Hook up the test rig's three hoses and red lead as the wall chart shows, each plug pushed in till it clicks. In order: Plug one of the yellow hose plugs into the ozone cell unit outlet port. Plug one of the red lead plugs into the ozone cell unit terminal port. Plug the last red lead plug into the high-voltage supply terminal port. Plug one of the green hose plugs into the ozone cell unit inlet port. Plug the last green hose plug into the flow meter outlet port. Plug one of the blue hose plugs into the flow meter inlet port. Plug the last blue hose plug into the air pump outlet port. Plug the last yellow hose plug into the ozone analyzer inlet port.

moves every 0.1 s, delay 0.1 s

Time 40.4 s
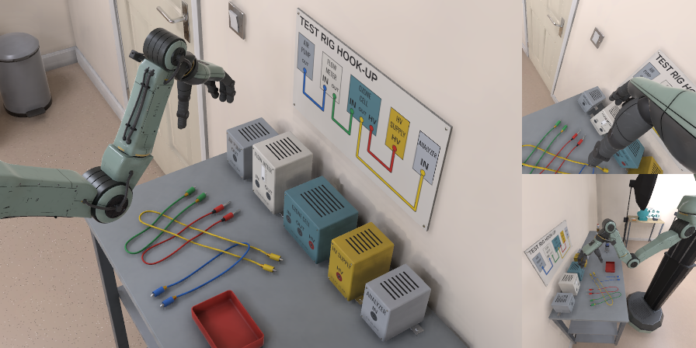C542 R466748588500600500556500583115t519487648i527625649m505626650r484626645e416760526

hold
B498500503
B493500510
B487500520
R497498499 B480499529
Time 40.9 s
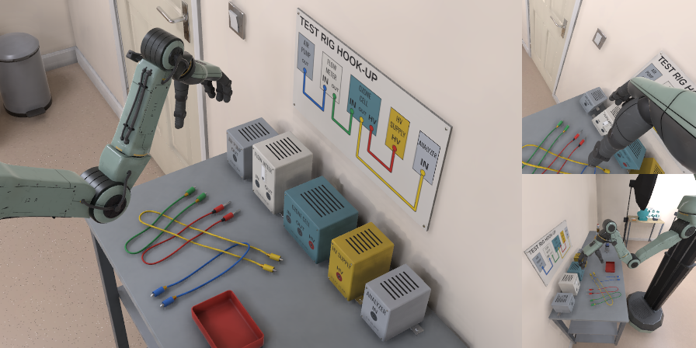C542 R461748589500600500554500584115t519487648i527625649m505626650r484626645e413760526

B474499538
B468499545
R499500499 B464498551
B460498558
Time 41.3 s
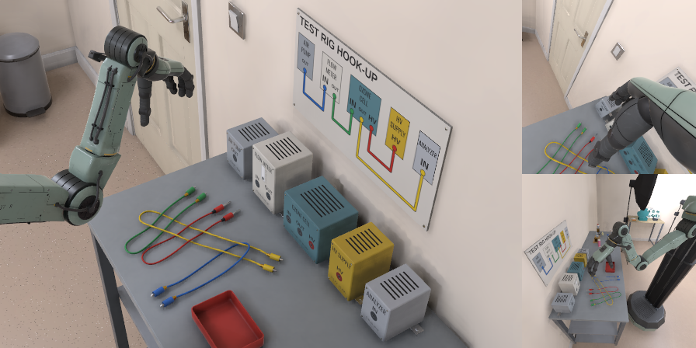C542 R438748591500600500544500590115t519487648i527625649m505626650r484626645e401760524

R499499500 B458498560
B457497563
B456497565
B456497562
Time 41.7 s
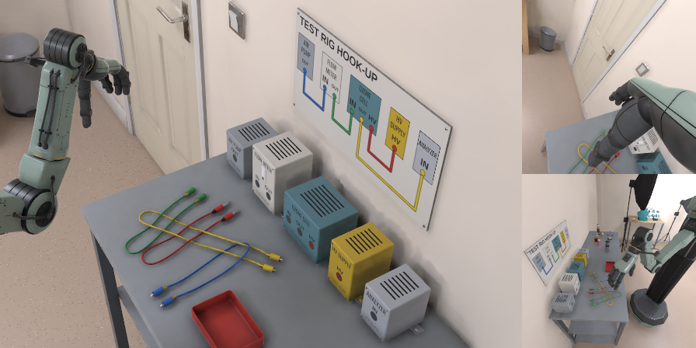C542 R401747590500600500526500597115t519487648i527625649m505626650r484626645e378760517

B458498559
R501500499 B460498556
B464498551
B469498545
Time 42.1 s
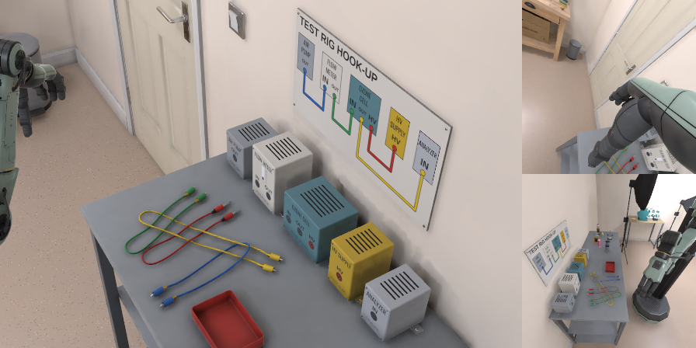C542 R363747580500600500507500600115t519487648i527625649m505626650r484626645e353761503

B474499537
R501501502 B480499528
R503501501 B486499519
B493500510
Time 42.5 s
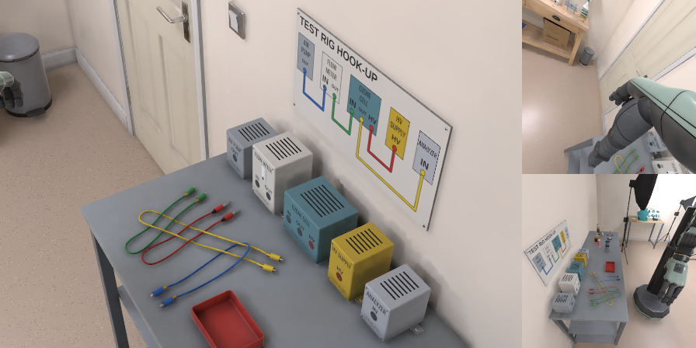C542 R347747573500600500497500600115t519487648i527625649m505626650r484626645e344761495

R502501501 B501500503
R501501502 B510500501
B519500501
B528500502
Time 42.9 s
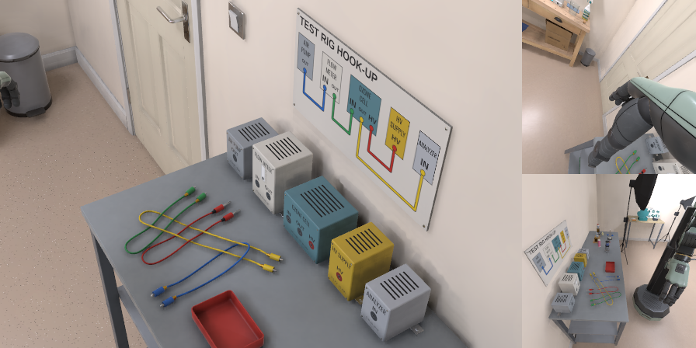C542 R348747577500600500497500600115t519487648i527625649m505626650r484626645e344761499

B536500502
B543500502
B549500502
B554500502
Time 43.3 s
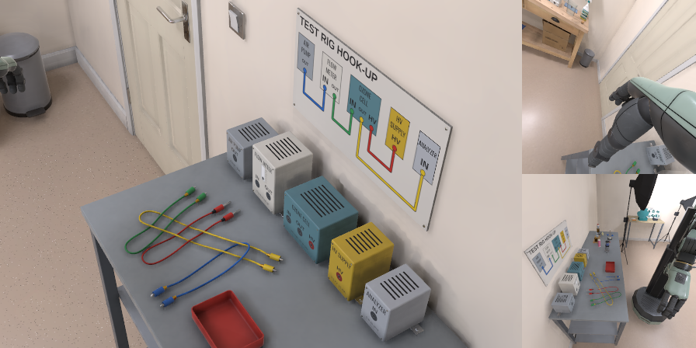C542 R347747596500600500497500600115t519487648i527625649m505626650r484626645e343761517

B558500501
B560500500
B560500500
B560500500
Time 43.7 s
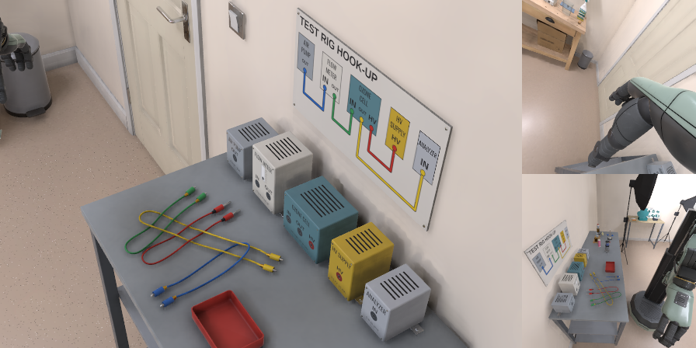C542 R346748619500600500497500600115t519487648i527625649m505626650r484626645e342760537

B557500500
B554500500
B548500500
B542500500
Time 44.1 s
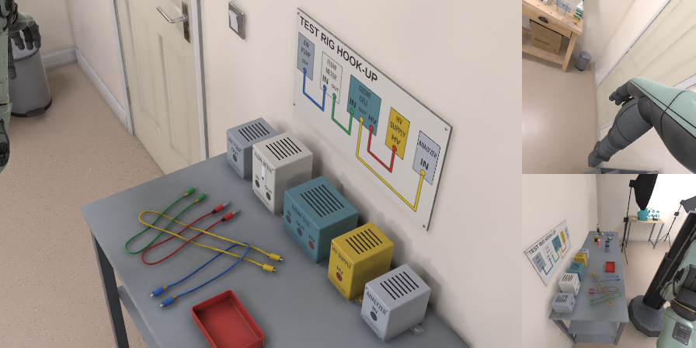C542 R345748643500600500497500600115t519487648i527625649m505626650r484626645e341760562

B535500500
B527500500
B518500500
B508500500
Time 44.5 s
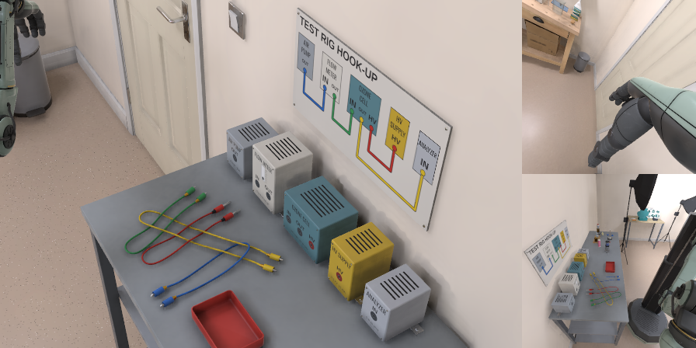C542 R344748658500600500497500600115t519487648i527625649m505626650r484626645e341760578

B502500497
B501500491
B503500484
B505500477
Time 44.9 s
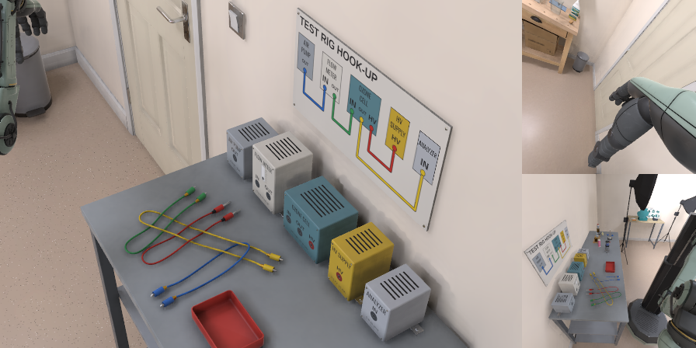C542 R347747658500600500498500600115t519487648i527625649m505626650r484626645e342760580

B506500470
R501501501 B507500463
R501499498 B509500458
B510500453
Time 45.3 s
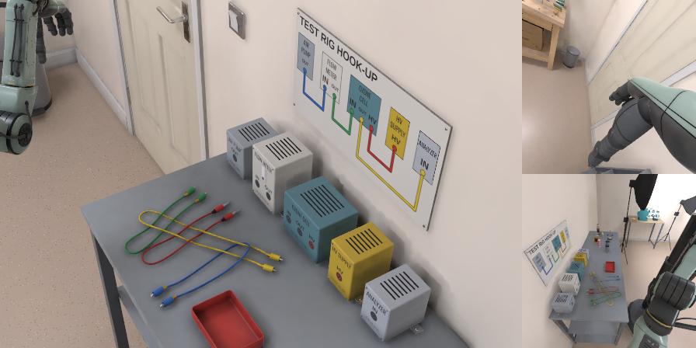C542 R364748659500600500508500600115t519487648i527625649m505626650r484626645e350761581

R501500500 B511499447
B512499443
B513499440
R501500500 B513499438
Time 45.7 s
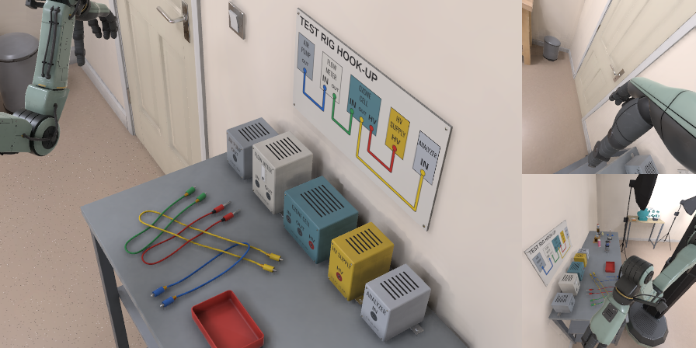C542 R393748655500600500524500597115t519487648i527625649m505626650r484626645e366761581

B514499435
B514499433
B514499433
B514499433
